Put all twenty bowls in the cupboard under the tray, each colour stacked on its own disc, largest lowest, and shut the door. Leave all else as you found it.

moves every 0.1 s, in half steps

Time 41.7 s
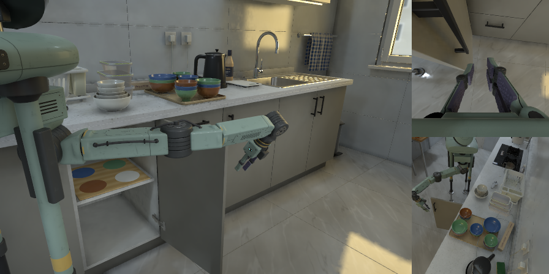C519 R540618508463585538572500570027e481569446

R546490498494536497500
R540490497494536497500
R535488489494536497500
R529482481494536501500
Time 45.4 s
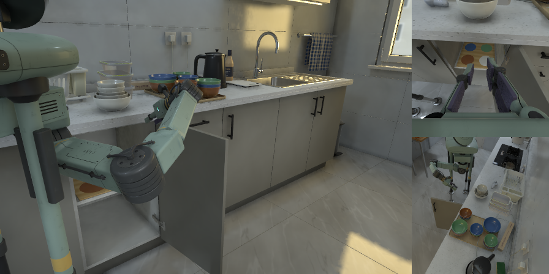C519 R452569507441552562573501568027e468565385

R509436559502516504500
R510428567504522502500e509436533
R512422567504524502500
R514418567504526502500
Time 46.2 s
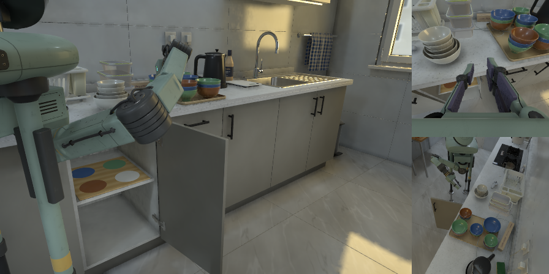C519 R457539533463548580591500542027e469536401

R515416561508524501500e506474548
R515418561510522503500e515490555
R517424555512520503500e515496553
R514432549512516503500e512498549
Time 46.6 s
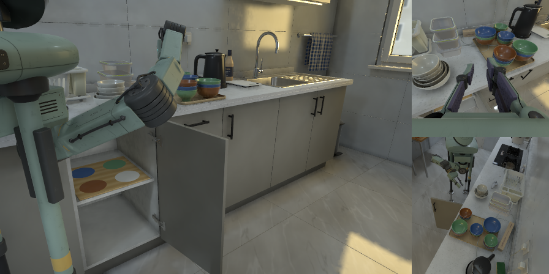C519 R460521547476543587596500527027e471532412

R511450535508512501500e512504541
R508464525506510501500e509506531
R507478515506506501500e508508519
R503488510e507510511
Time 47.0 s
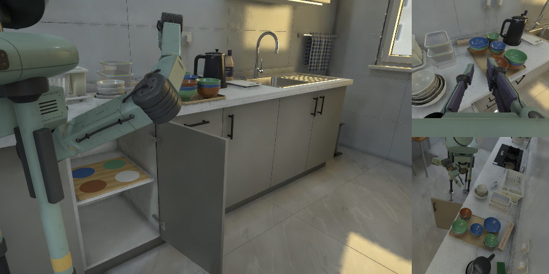C519 R462510554482537591598500519027e473533420

R502496504502502500500e505506506
hold
hold
hold
hold
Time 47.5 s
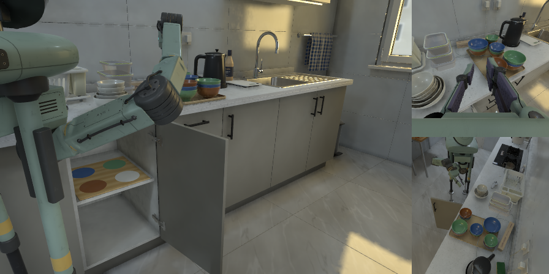C519 R462510555483536592598500518027e474534421

B503498499
B513493498
B527486497
B540480495
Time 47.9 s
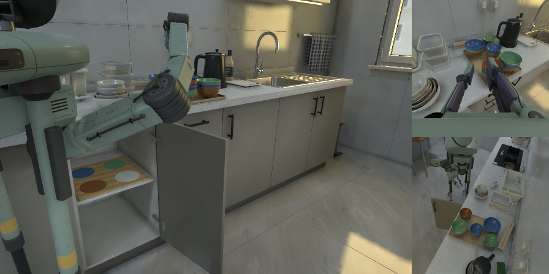C519 R470510559484536592598500517027e479534424

B547476494
B550475494
B547476495
B541479495
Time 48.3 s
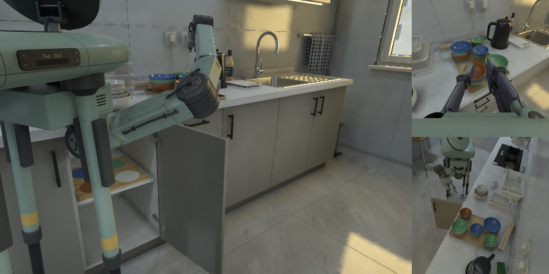C519 R491510573485536592599500516027e497534437

B529485496
B515493498
hold
hold
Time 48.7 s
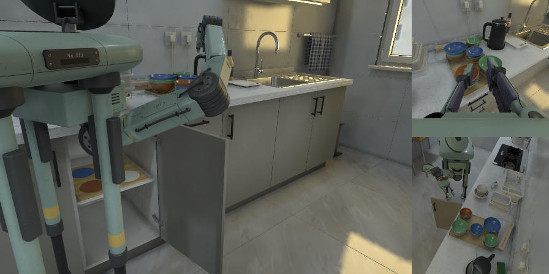C519 R496510577486536592599500516027e504534442

hold
hold
hold
R498500502
R489504511498496498500
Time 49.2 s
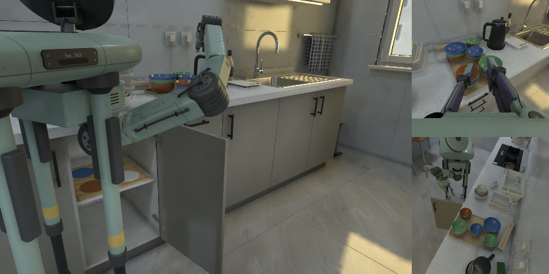C519 R496510576486536592599500515027e504534442

R478510522496494496500
R465514535493490493500
R454518548491486491500e508500564
R441524561489482489500e507506586
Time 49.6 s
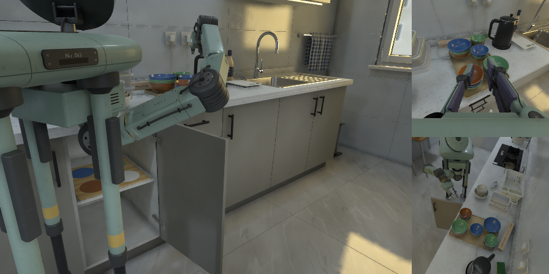C519 R489513584481541589597496523027e505533451

R434528568489480487500e500498588
R430528570489480487500e494500595
R430528570489480487500e491508601
R430530572491480487500e482504598
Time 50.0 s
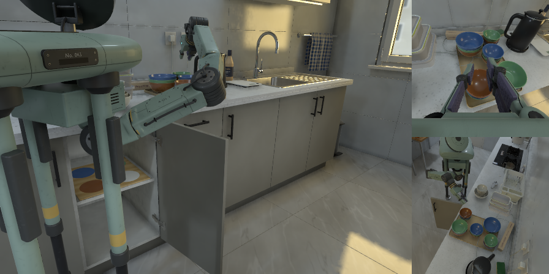C519 R474519599472551581592490539027e504534473

R430528572493480485500
R428528571493480485500
R428530573493480487500
R428530573495478486500
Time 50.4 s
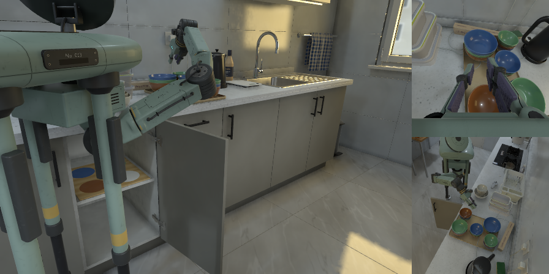C519 R458525615465560573583483553027e496533493

R430528570497478484500
R430530572499478484500
R432532570501478486500
R439530563501480488500
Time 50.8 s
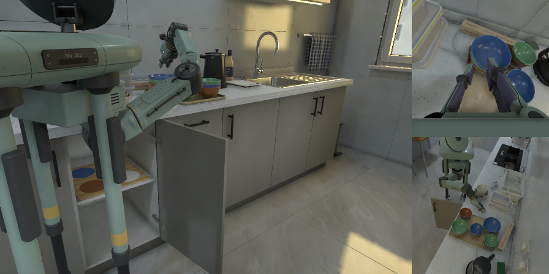C519 R443532630460565565570476567027e484534512

R449526555503482490500
R459520542503486492500
R471516533503490494500
R484508519502494496500
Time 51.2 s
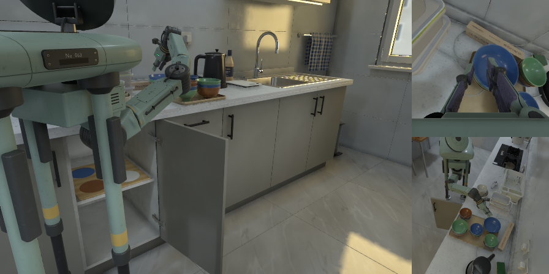C519 R434537640457567561560471574027e474536523

R491504509502496498500
hold
hold
hold
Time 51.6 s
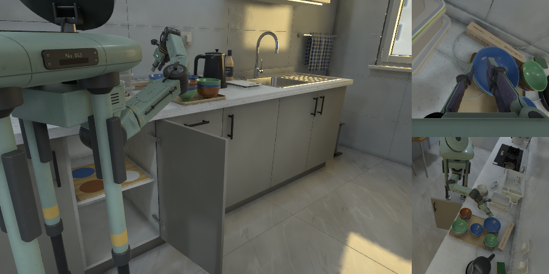C519 R432537641457567560558470575027e473536524

R500500502
hold
R500500500
hold
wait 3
